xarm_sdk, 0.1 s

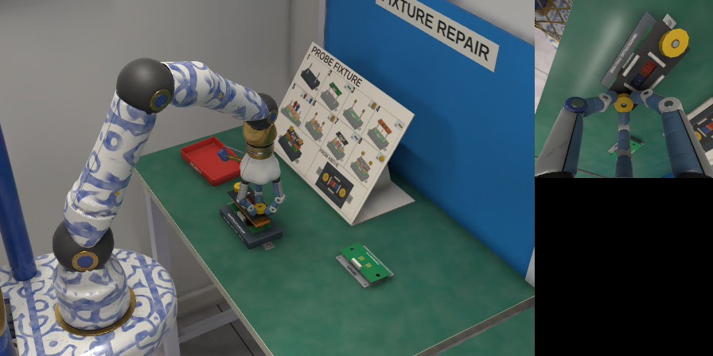R 460 116 92, 0 1 -100, 97 23 0, 21, tips 0 -19 146, 16 9 146, -16 9 147. Base. Camera -9 -1093 1131, 30 75 -60, 93 -37 0
arm.set_servo_cartesian([460.4, 115.9, 91.8, -179.9, -0.3, 103.3])
arm.set_gripper_position(128)
arm.move_thumb(0.0, -18.6, 146.3)
arm.move_index(16.5, 9.5, 146.1)
arm.move_middle(-15.9, 9.4, 146.7)
base.move(0.0, 0.0, 0.0)

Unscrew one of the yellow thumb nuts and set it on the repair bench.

arm.set_servo_cartesian([460.6, 116.0, 92.5, -179.9, -0.3, 131.8])
arm.set_gripper_position(40)
arm.move_thumb(0.0, -7.6, 141.2)
arm.move_index(3.7, 1.4, 138.8)
arm.move_middle(-1.2, 0.5, 138.6)
base.move(0.1, 0.0, 0.0)
